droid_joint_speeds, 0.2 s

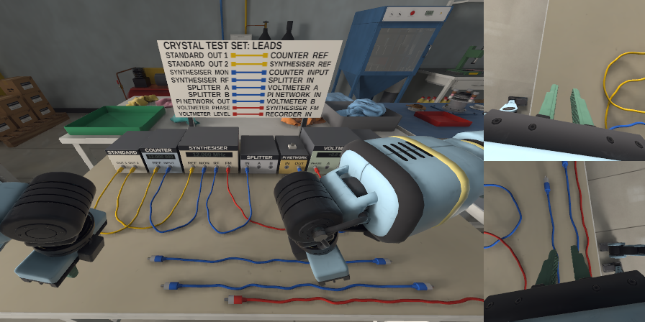R joints 137 28 -105 127 -84 100 2, 382 -170 71, 4 -41 -91, -100 -7 -2, 24. L joints 134 62 -103 136 82 -107 159, 379 333 72, 4 42 -91, 100 -7 1, 24. Torso joints 330. Base. Head 0 37. Camera 226 0 445, 80 0 -60, 0 -100 0

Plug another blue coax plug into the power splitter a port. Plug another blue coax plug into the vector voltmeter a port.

[-0.02, 0.07, 0.00, 0.10, 0.10, 0.00, 0.27, 0.78, -0.02, 0.16, 0.01, 0.06, 0.09, -0.05, 0.14, 0.78, 0.000, 0.000, 0.000, 0.00, 0.00, 0.00]
